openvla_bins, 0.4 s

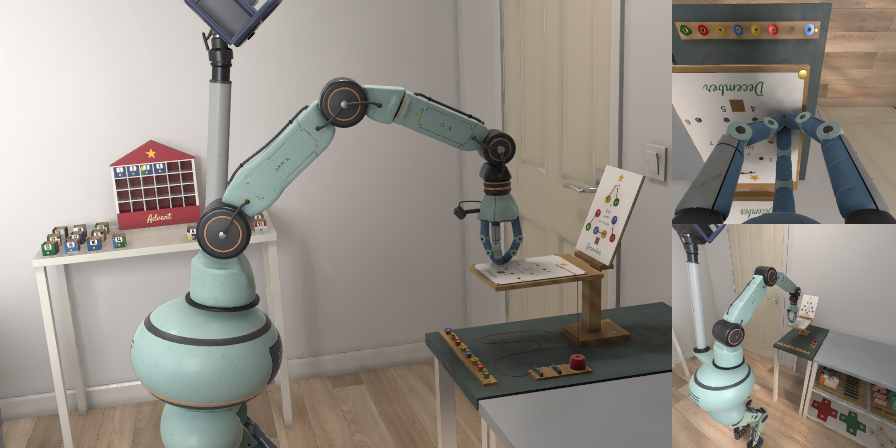R 369 76 1784, 8 97 23, 34 -25 91, 4, tips 0 -7 147, 8 4 147, -11 6 145. Base. Camera 1517, -7 -97 -24

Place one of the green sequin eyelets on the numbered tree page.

127 123 127 128 128 128 0 128 129 127 128 128 128 128 128 128 128 128 128
